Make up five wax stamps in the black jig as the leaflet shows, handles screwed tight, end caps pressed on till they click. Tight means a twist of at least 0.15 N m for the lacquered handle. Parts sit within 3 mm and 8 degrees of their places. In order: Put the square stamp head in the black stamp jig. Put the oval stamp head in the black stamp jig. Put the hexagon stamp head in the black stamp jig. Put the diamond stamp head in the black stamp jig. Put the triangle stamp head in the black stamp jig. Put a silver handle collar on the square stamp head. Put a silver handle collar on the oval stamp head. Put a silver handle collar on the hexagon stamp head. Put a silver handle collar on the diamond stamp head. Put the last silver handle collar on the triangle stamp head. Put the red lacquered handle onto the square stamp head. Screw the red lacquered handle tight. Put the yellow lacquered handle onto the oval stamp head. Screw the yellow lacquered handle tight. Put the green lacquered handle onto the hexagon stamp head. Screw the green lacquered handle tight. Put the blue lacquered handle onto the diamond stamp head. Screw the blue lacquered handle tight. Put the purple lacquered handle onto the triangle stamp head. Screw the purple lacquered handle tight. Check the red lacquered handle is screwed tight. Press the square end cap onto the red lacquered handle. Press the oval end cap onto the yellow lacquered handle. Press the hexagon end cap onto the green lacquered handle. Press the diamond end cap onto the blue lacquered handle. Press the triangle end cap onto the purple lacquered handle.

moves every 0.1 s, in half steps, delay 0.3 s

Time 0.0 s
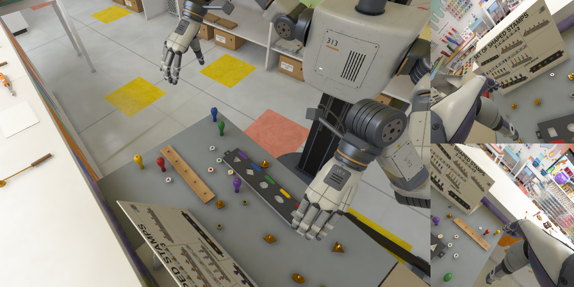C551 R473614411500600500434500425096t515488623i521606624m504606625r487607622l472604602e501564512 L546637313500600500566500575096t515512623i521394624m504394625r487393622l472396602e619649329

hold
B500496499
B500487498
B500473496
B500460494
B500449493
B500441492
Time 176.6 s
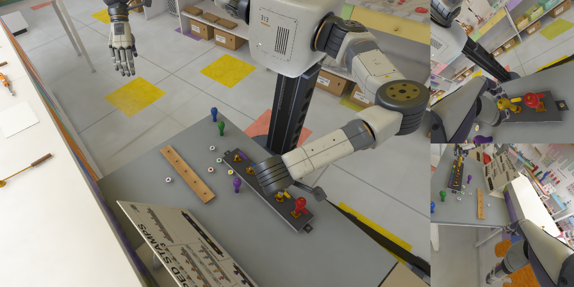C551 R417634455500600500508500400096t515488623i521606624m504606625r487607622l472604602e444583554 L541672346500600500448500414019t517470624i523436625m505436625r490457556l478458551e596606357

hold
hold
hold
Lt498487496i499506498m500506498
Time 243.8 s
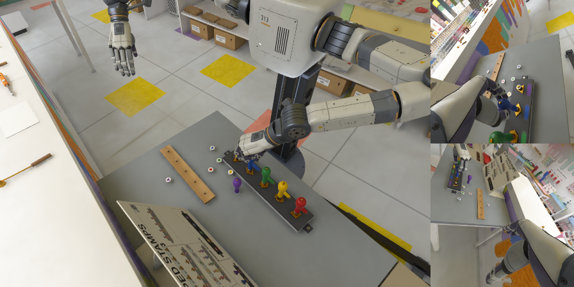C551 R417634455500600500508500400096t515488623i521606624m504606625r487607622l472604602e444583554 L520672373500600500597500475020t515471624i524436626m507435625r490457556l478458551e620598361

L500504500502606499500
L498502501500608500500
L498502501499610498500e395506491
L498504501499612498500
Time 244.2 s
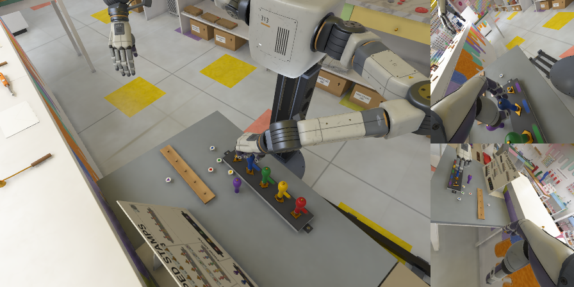C551 R417634455500600500508500400096t515488623i521606624m504606625r487607622l472604602e444584554 L520672373500600500572500430020t515471624i524436626m507436625r490457556l478458551e614609358

L498502501499614498500e395496504
L498502501499614498500e397490509
L498502501499612496500
L498502501499612496500e419490516
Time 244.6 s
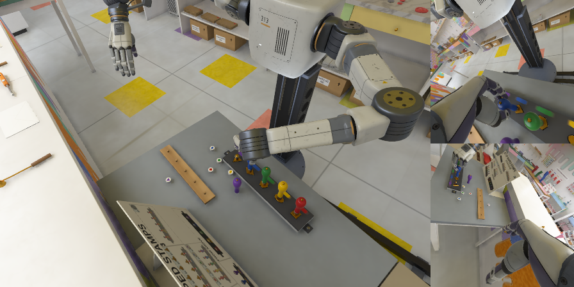C551 R417634455500600500508500400096t515488623i521606624m504606625r487607622l472604602e444584554 L520672373499600500492500400020t515471624i524436626m507436625r490457556l478458551e595611356

L498504501497612499500e432472518
L500502500497604499500e445464518
L500502500497568499500
hold
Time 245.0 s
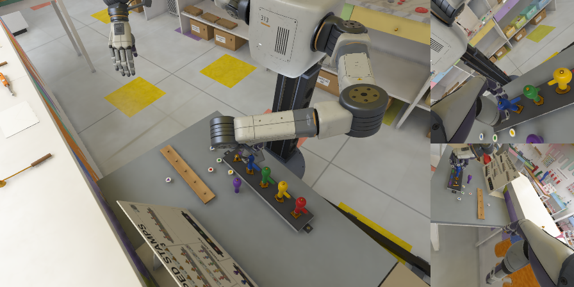C551 R417634455500600500508500400096t515488623i521606624m504606625r487607622l472604602e444583554 L519672373500600501423500436020t516471624i524436626m507436625r490457556l478458551e577609358

hold
hold
Lt500489497i499506498m500505498
Lt500496499i500502499m500502499
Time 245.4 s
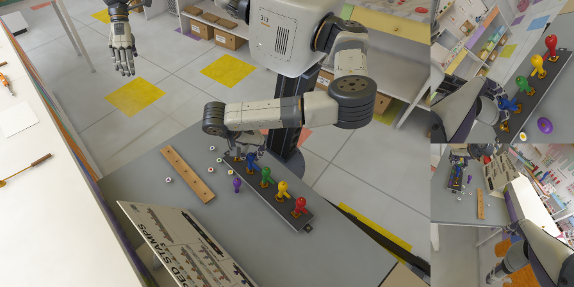C551 R417634455500600500508500400096t515488623i521606624m504606625r487607622l472604602e444583554 L519672373500600501404500471020t516471624i524436626m507436625r490457556l478458551e571605361

Lt500501500i500499500m500499500
L499502498t500503500i500497500m500497500
Lt500505500i500495500m500495500
Lt500506500i499493500m500494500r500502504l500502504
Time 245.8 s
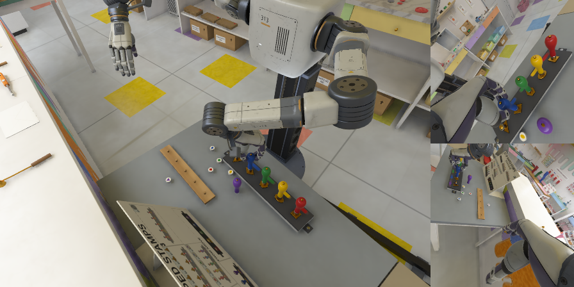C551 R417634455500600500508500400096t515488623i521606624m504606625r487607622l472604602e444583554 L519672373500600501404500471021t516472624i524436625m507435625r490457556l478458551e571605361

Lt500503500i499495500m500496500r500501504l500501503
Li500498500m500499500r500502507l501502506
Lt499500500
L500500500500492500500i500501500r500500504l500500503
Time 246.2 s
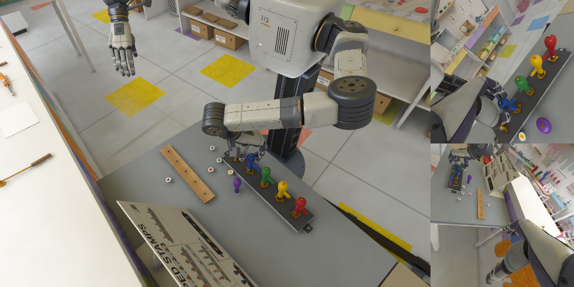C551 R417634455500600500508500400096t515488623i521606624m504606625r487607622l472604602e444583554 L519672373500600500404500471033t516477624i524430626m507429625r490458558l478459553e571605361

L500500500500476500500r500500502l500500502
L502500499500440500500r500500502l500500502e519504493
L502500499500406500500
L501498497500390500500r500500502e560506485
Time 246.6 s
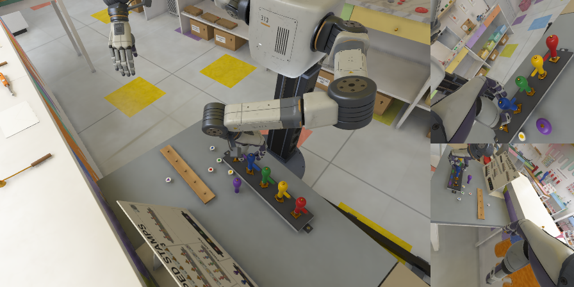C551 R417634455500600500508500400096t515488623i521606624m504606625r487607622l472604602e444583554 L519672373500600500406500467034t515478624i524429626m507429625r490459564l478460557e571605361

L503498497500386500500
L501498497501386502500e586502486
L502498499501386502500
L500496500501384502500e605496496
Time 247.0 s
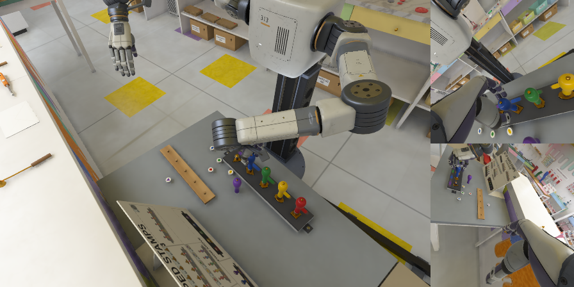C551 R417634455500600500508500400096t515488623i521606624m504606625r487607622l472604602e444583554 L519672373501600500446500416033t515478624i524429626m507429625r490459566l478461559e578606358

L501498502501384502500
L503498501501386502500e603490510
L501498502501388502500
L499498503501400502500e574480516
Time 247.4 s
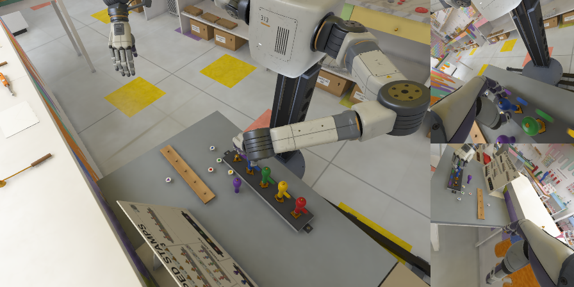C551 R417634455500600500508500400096t515488623i521606624m504606625r487607622l472604602e444583554 L520672373501600500525499403033t515478624i524429626m507429625r490459566l478461559e597606357

L499498503499412503500e550468516
L500498500499420503500
L501500502501428502500
L501500502500434500500e519492506
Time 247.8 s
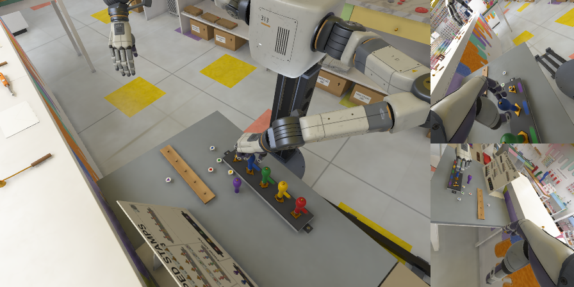C551 R417634455500600500508500400096t515488623i521606624m504606625r487607622l472604602e444584554 L520672373501600500585499447033t515478624i524429626m507429625r490459566l478461559e616604359

L499500503500436500500e509514501
L498500501500430500500e503534497
L497500499500422500500
L497498499498418501500
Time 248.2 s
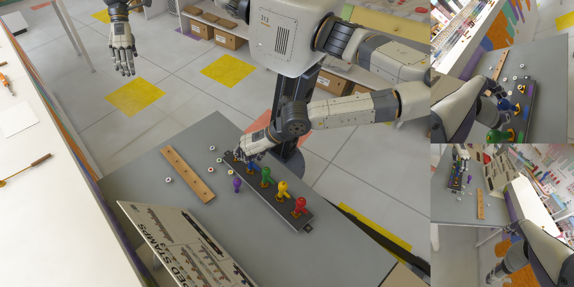C551 R417634455500600500508500400096t515488623i521606624m504606625r487607622l472604602e444583554 L520672373501600500600499495033t515478624i524429626m507429625r490459566l478461559e621599361

L497498499498410501500
L498500501500400500500
L496500499500392500500
L497500499499386498500e375492490
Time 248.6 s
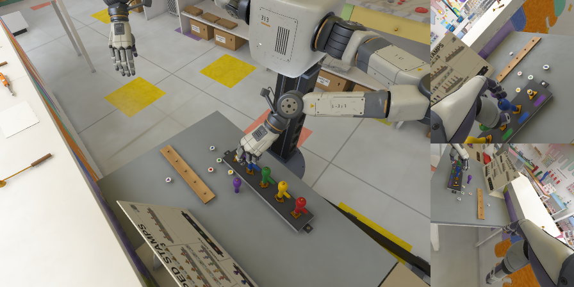C551 R417634455500600500508500400096t515488623i521606624m504606625r487607622l472604602e444583554 L520672373501600500587499549033t515478624i524429626m507429625r490459566l478461559e620603360

L497502499499384498500
L497500499499384498500e381502505
L500502500499386496500e386482515
L501502502501388496500e397448527
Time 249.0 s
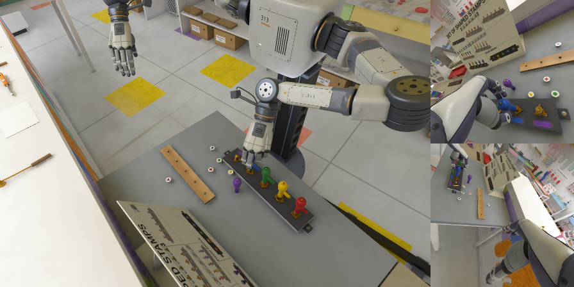C551 R417634455500600500508500400096t515488623i521606624m504606625r487607622l472604602e444583554 L519672373499600501527499596033t515478624i524429626m507429625r490459566l478461559e600604357

L501500502501416496500e427446526
L500496500499462498500
L502498499499490498500
hold
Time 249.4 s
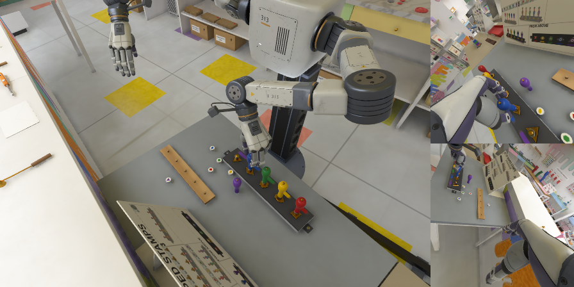C551 R417634455500600500508500400096t515488623i521606624m504606625r487607622l472604602e444583554 L519672373499600500450499587033t515478624i524429626m507429625r490459566l478461559e578600359

Lt500498500i500503500m500502500
Lt500496500i500506500m500504500
Lt500496500m500504500
Lt500496500i500506500m500504500
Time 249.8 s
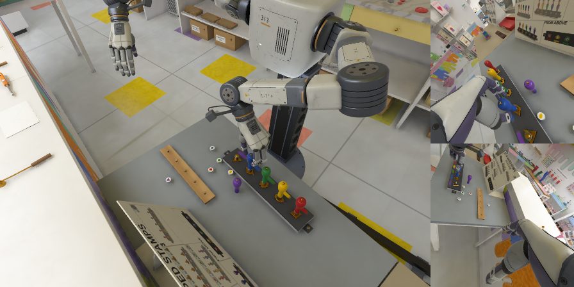C551 R417634455500600500508500400096t515488623i521606624m504606625r487607622l472604602e444583554 L519672373500600500443500582033t515478624i524429626m507429625r490459566l478461559e574596361

Lt500496500m500504500
Lt500496500i500501499m500504500
Lt500497499i500502499m500501499r500500499
Lt501491498i499505499m499503499r500500497l501500498
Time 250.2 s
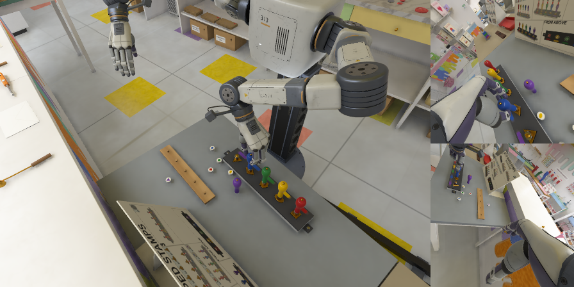C551 R417634455500600500508500400096t515488623i521606624m504606625r487607622l472604602e444583554 L519672373500600500443500582024t515474624i524436626m507434625r490459566l478461559e574596361

Lt501487496i499507498m499505497
L500502500500520500500i499507498r500500497l501500497
L501502497500546500500t501487497i499508498m500507498r500500497
L503502497500574500500r500500497l500500498
L504502499500594500500t501487497m500508498r500500497l500500498e569484490
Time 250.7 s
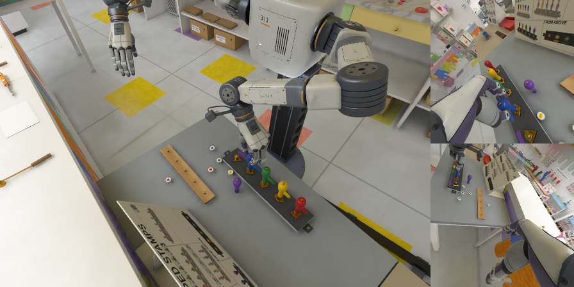C551 R417634455500600500508500400096t515488623i521606624m504606625r487607622l472604602e444583554 L519672373500600500443500582021t515472624i524437625m506435625r490459564l479461558e574596361

L503502501500606500500t500485496r500500497l500500498
L503502501500612500500l500499498
L503502501503610501500r500499497l500499498e620504497
L504502501503610501500l500499498
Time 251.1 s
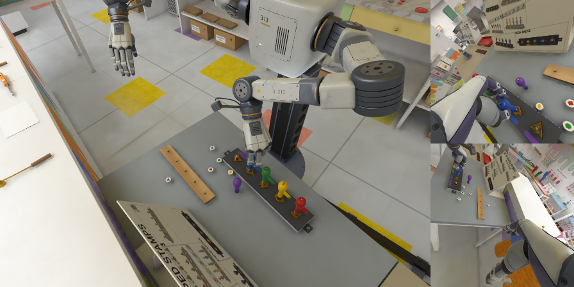C551 R417634455500600500508500400096t515488623i521606624m504606625r487607622l472604602e444583554 L519672373500600500487500599020t516472624i524438625m506436625r490460561l479460555e583594360

L504502501501608502500
L504502499501602502500r499499499l500499499e590510514
L502504499501590502500e552490515
L501504497501576502500
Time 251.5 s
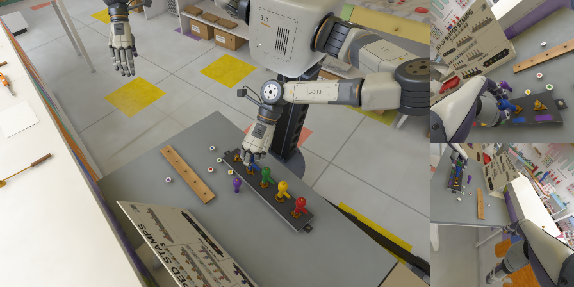C551 R417634455500600500508500400096t515488623i521606624m504606625r487607622l472604602e444584554 L520672373501600501562499579020t516472624i524438625m506436625r490459558l479459552e606594359

L501502497501566502500r500499499
L501502496502560499500e507504502
L501502496502558499500e505526496
L501502497502560499500e505550492
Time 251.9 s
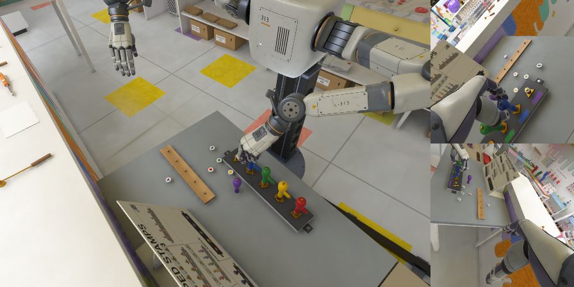C551 R417634455500600500508500400096t515488623i521606624m504606625r487607622l472604602e444583554 L520672374501600500597499524020t516471624i524438625m506436625r490458557l478458551e619594362

L501504497501562502500e503556490
L501504497501566502500e490558489
L501502497502578499500e474560486
L501504497502592499500t499485496
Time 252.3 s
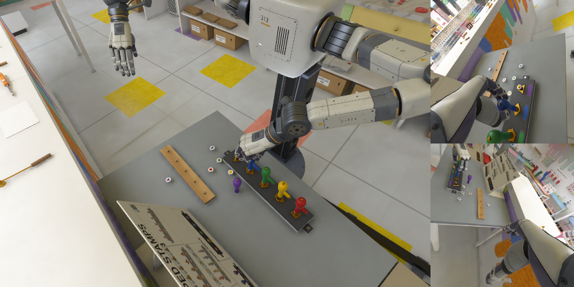C551 R417634455500600500508500400096t515488623i521606624m504606625r487607622l472604602e444583554 L520672373501600500598499481020t516471624i524438625m506436625r490457556l478458551e621598361

L499504498502604499500
L499502498500610500500e405514485
L499502498499612498500
L499502498499612498500e394504496
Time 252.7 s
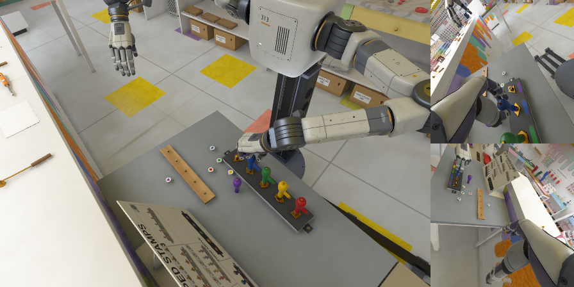C551 R417634455500600500508500400096t515488623i521606624m504606625r487607622l472604602e444583554 L520672373500600500574500432020t516471624i524438625m506436625r490457556l478458551e616609359

L499504498501612497500e393492503
L497502499499610498500e401486508
L497502499499612498500e405486513
L497502499499612498500
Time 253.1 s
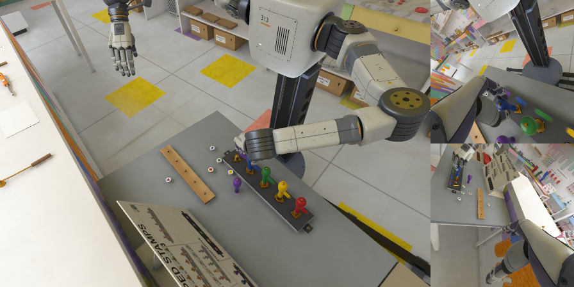C551 R417634455500600500508500400096t515488623i521606624m504606625r487607622l472604602e444583554 L520672373499600500503500400020t515471624i524438625m506435625r490457556l478458551e597612356

L497502499497612499500e430478517
L497502499497608499500e445464518
L497502499497572497500
hold
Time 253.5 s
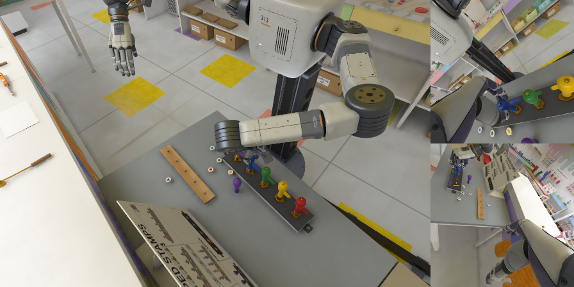C551 R417634455500600500508500400096t515488623i521606624m504606625r487607622l472604602e444583554 L520672372499600501432500427020t515471624i524438625m506435625r490457556l478458551e579609358

L500502500
hold
Lt499488497i499506499m500506498
Lt500496499i500502499m500502499
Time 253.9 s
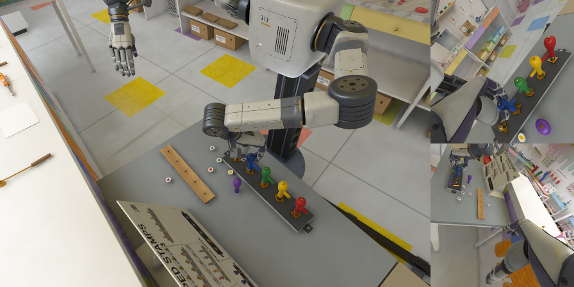C551 R417634455500600500508500400096t515488623i521606624m504606625r487607622l472604602e444583554 L520672372500600500404500471020t515471624i524438625m506435625r490457556l478458551e571605360

Lt500501500i500499500m500499500
L499502498500500500500t500503500i500497500m500497500
Lt500505500i500495500m500495500
Lt500506500i499491500m500494500r500502503l500501503
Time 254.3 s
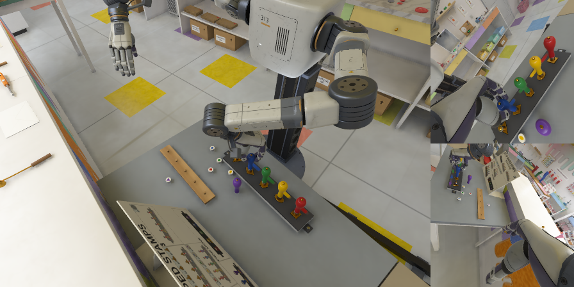C551 R417634455500600500508500400096t515488623i521606624m504606625r487607622l472604602e444583554 L520672372500600500404500471020t515472624i524438626m506435625r490457556l478458551e571604360

Lt500503500i500493500m500497500r500502506
Li500497500r500502506l501503504
Lr500500502l501501505
L500500500500492500500r500500502
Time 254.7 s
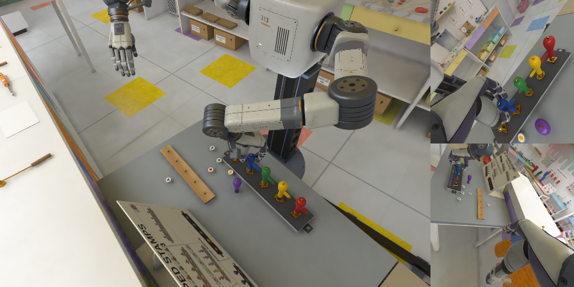C551 R417634455500600500508500400096t515488623i521606624m504606625r487607622l472604602e444583554 L520672372500600501404500471030t515477624i524432626m506430625r490458557l478459552e571605360

L500500500500478500500r500500502
L500500500500444500500l500500502e517506494
L502500499500410500500r500500502
L502500499500392500500r500500502e558506485
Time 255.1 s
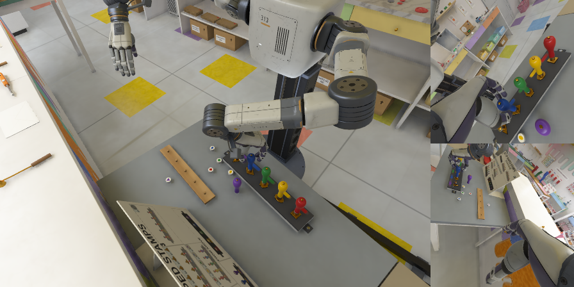C551 R417634455500600500508500400096t515488623i521606624m504606625r487607622l472604602e444583554 L520672372500600500405500469034t515478624i524429626m506429625r490460562l479461558e571605360

L502500499500384500500r500500502
L502498499500384500500e586504486
L503498501501386502500
L501498502501386502500e600494496
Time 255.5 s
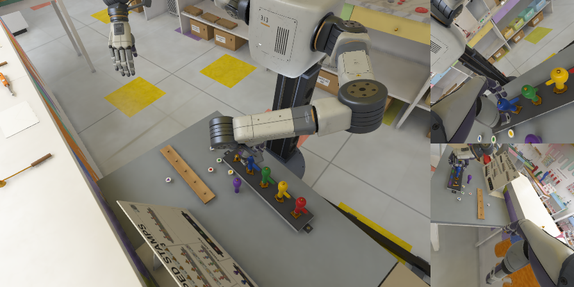C551 R417634455500600500508500400096t515488623i521606624m504606625r487607622l472604602e444583554 L520672372501600500436500424034t515478624i524429626m506429625r490460565l478461559e578606358

L501498502501386502500
L501498502499386503500
L501498502499386503500e597488514
L501498502501398502500
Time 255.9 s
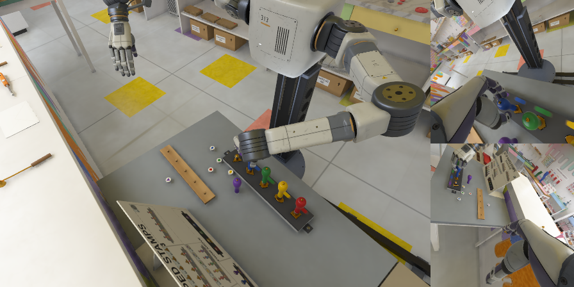C551 R417634455500600500508500400096t515488623i521606624m504606625r487607622l472604602e444583554 L520672373501600500513500401034t515478624i524429626m506429625r490460566l478461560e597607357

L501498502501412502500e550470516
L498500501498420501500
L498500501498428501500
L499500504501434502500e515490507
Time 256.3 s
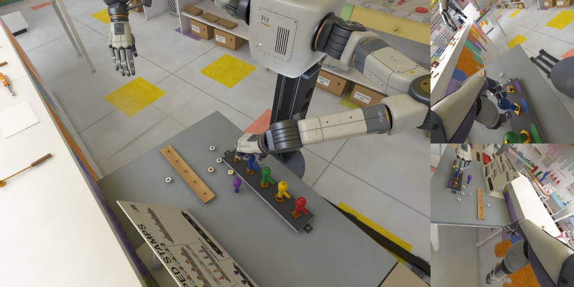C551 R417634455500600500508500400096t515488623i521606624m504606625r487607622l472604602e444583554 L520672373501600500574499433034t515478624i524429626m506429625r490460566l478461560e616604359

L501500504501436502500e514510503
L501500502500432500500e512532498
L499500498500424500500
L497498497500418500500
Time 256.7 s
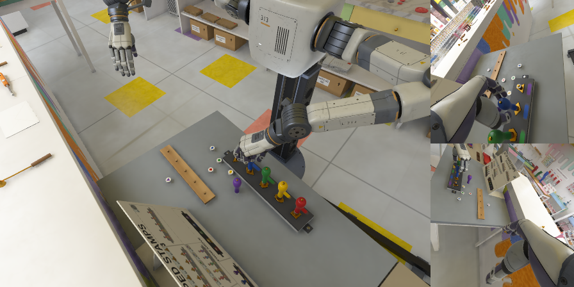C551 R417634455500600500508500400096t515488623i521606624m504606625r487607622l472604602e444583554 L520672373501600500599499489034t515478624i524429626m506429625r490460566l478461560e621599361

L496498499498410501500
L496500501498400501500
L496500499500390500500
L497500499499388498500e378494486
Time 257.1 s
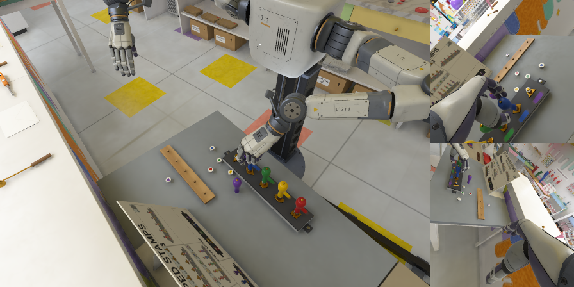C551 R417634455500600500508500400096t515488623i521606624m504606625r487607622l472604602e444583554 L520672373501600501594499534034t515478624i524429626m506429625r490460566l478461560e620603360

L499502498499386496500
L500502500499386496500e380502503
L498502501501384497500e385486516
L498500501501386497500e395450527
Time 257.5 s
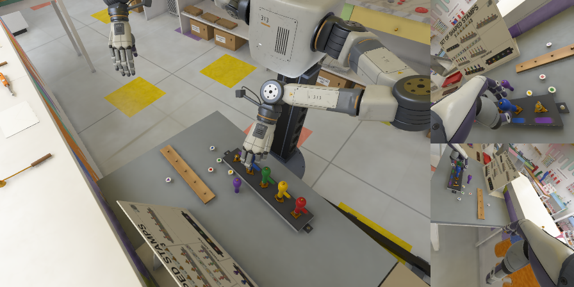C551 R417634455500600500508500400096t515488623i521606624m504606625r487607622l472604602e444583554 L520672373499600501539499592034t515478624i524429626m506429625r490460566l478461560e601604357

L500498500499412496500e424448525
L500496500499458496500
hold
hold
